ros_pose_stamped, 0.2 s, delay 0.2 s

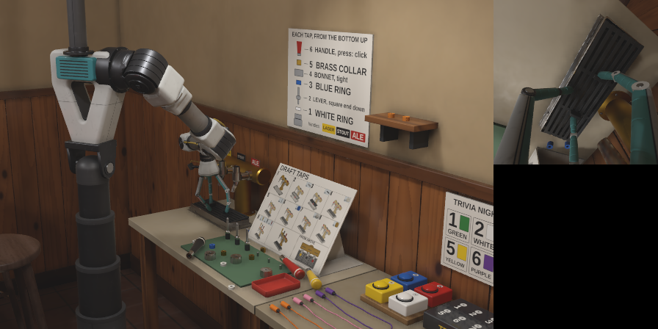R 615 -91 45, 8 -5 -100, 85 -52 10, 80, tips 0 -12 196, 57 25 199, -59 28 200. Base. Camera -1595 -1310 882, 87 42 -25, 43 -90 0
pose: {position: {x: 0.6151, y: -0.0911, z: 0.0454}, orientation: {x: 0.871, y: 0.488, z: 0.025, w: 0.041}}
gripper: {position: 0.0801}
thumb: {thumb_x: 0.0000, thumb_y: -0.0120, thumb_z: 0.1957}
index: {index_x: 0.0565, index_y: 0.0251, index_z: 0.1993}
middle: {middle_x: -0.0592, middle_y: 0.0281, middle_z: 0.1996}
base: {forward: 0.0000, left: 0.0000, turn_left: 0.000}

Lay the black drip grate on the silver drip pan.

pose: {position: {x: 0.6119, y: -0.0891, z: 0.0448}, orientation: {x: 0.873, y: 0.485, z: 0.020, w: 0.040}}
gripper: {position: 0.0651}
thumb: {thumb_x: 0.0000, thumb_y: -0.0118, thumb_z: 0.1956}
index: {index_x: 0.0397, index_y: 0.0232, index_z: 0.1993}
middle: {middle_x: -0.0419, middle_y: 0.0241, middle_z: 0.1996}
